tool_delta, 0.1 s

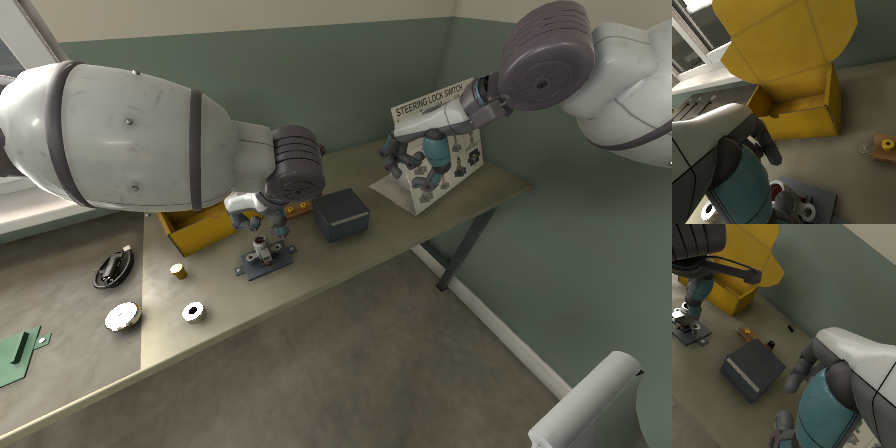R 143 283 402, 0 100 0, -66 -1 75, 13, tips 24 35 133, 26 82 135, 9 54 92. L -168 399 371, -2 100 7, 95 4 -30, 22, tips 24 -29 133, 26 -88 135, 9 -54 91. Base. Camera 485, 0 71 70, 100 0 0

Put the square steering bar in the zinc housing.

R500500500t500499500i500500500m500500500 L538496498501499518501t500500500i499500500m500500502 B500500500
